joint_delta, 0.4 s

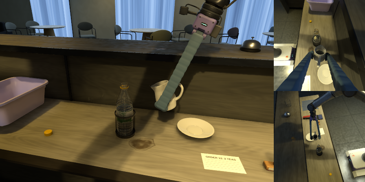R joints 20 55 75 24 58 63, 848 -152 916, 4 35 -93, 99 -13 0, 73. Torso joints 235. Camera 185 -188 1219, 90 20 -39, 22 -98 1

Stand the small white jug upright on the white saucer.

R586579437630530447491
